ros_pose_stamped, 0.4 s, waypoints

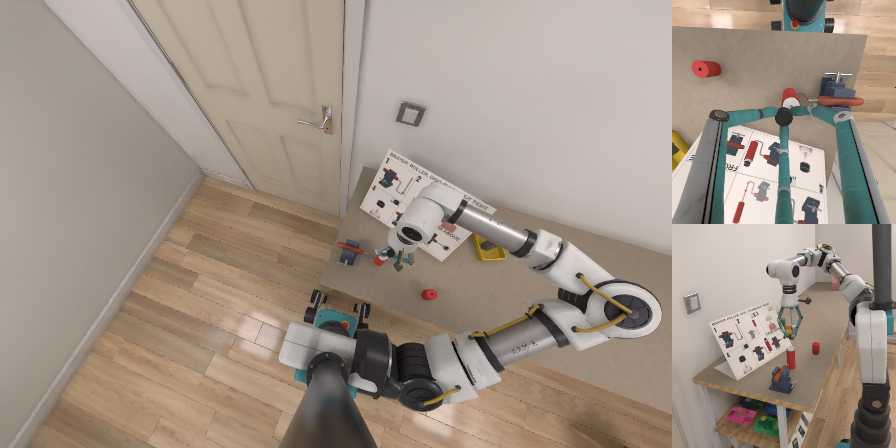R 375 -122 193, 0 -1 -100, 54 84 0, 22, tips 0 -17 198, 15 9 199, -15 9 198. Base. Camera 148 8 945, 35 10 -93, 26 -97 0
pose: {position: {x: 0.3754, y: -0.1215, z: 0.1931}, orientation: {x: 0.280, y: 0.960, z: -0.002, w: 0.002}}
gripper: {position: 0.0217}
thumb: {thumb_x: 0.0000, thumb_y: -0.0173, thumb_z: 0.1984}
index: {index_x: 0.0147, index_y: 0.0085, index_z: 0.1989}
middle: {middle_x: -0.0150, middle_y: 0.0090, middle_z: 0.1984}
base: {forward: 0.0000, left: 0.0000, turn_left: 0.000}

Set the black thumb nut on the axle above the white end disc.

pose: {position: {x: 0.3785, y: -0.1075, z: 0.1696}, orientation: {x: 0.259, y: 0.966, z: 0.000, w: -0.001}}
gripper: {position: 0.0071}
thumb: {thumb_x: 0.0000, thumb_y: -0.0050, thumb_z: 0.1946}
index: {index_x: -0.0022, index_y: -0.0019, index_z: 0.1924}
middle: {middle_x: 0.0017, middle_y: -0.0006, middle_z: 0.1922}
base: {forward: 0.0001, left: 0.0000, turn_left: 0.000}
